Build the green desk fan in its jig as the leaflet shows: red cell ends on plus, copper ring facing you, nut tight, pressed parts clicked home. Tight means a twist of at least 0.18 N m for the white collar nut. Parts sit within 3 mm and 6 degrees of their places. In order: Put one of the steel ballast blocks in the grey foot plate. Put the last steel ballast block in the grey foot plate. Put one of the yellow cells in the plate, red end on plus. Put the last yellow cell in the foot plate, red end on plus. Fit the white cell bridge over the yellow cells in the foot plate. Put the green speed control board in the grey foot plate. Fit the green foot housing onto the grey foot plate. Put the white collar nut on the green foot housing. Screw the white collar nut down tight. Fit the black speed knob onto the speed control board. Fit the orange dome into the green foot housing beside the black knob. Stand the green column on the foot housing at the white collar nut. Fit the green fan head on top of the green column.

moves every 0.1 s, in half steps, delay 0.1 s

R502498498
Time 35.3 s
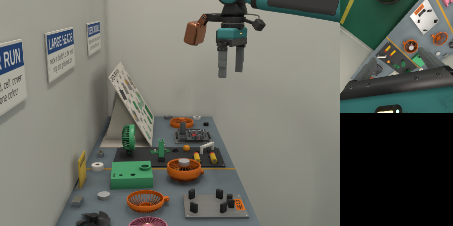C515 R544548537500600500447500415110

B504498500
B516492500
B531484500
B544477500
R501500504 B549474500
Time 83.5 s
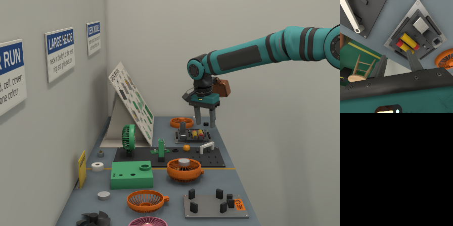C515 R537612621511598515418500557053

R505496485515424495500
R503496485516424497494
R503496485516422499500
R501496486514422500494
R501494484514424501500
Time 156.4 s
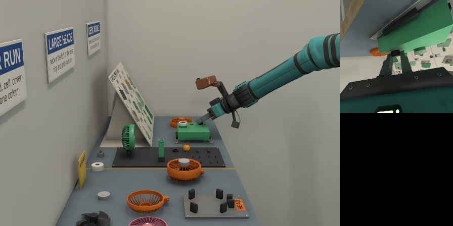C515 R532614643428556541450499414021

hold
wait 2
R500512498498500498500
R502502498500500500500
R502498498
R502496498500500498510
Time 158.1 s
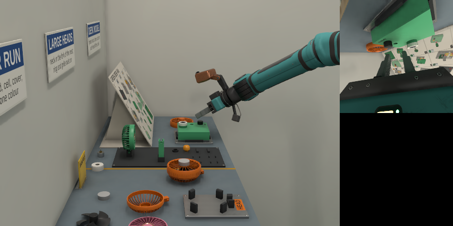C515 R530606637428558539452500412030

R469508349491480481500
R471516349490480479500
R472518351492478479500
R472520355493478481500
R475518368493482485500
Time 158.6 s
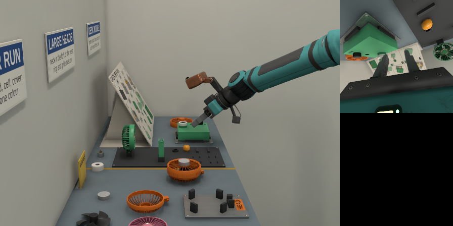C515 R524607608432569527463500407042

R478514386496488489500
R486508423
hold
hold
R499498496498498500500
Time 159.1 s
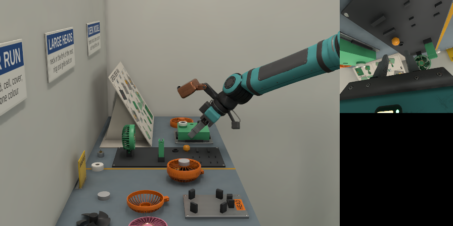C515 R521610588436574520471501404042

hold
hold
hold
R490510502501500508500
R481522505505500515500
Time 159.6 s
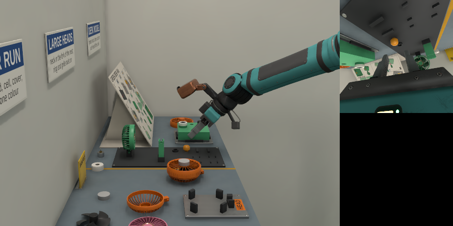C515 R520610588436574519472500404042

R475534507506500521500
R475536508508500523500
R481534507508500521500
R485532507507502517500
R491534504
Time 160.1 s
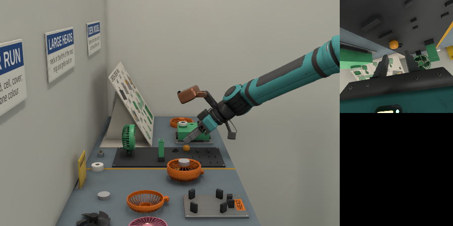C515 R516616589427565521472500404042

R496532501
R500522498500500502500
R502512498
hold
R500498498500500500460
